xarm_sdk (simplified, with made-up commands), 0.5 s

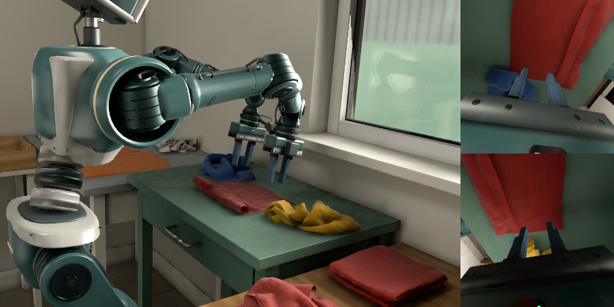R 529 -80 895, -21 0 -98, 98 1 -21, 34. L 532 101 900, -21 0 -98, -98 -1 21, 34. Base. Camera -340 -1106 1291, 55 80 -24, 83 -56 4
right.set_servo_cartesian([529.3, -79.8, 895.1, -168.1, -0.1, 90.4])
right.set_gripper_position(264)
left.set_servo_cartesian([532.3, 101.5, 899.6, 167.9, 0.1, -89.5])
left.set_gripper_position(263)
base.move(0.0, 0.0, 0.0)

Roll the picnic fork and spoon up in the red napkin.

right.set_servo_cartesian([552.4, -82.8, 866.2, -179.6, 0.0, 90.4])
left.set_servo_cartesian([558.2, 98.4, 869.6, 179.3, 0.3, -89.5])
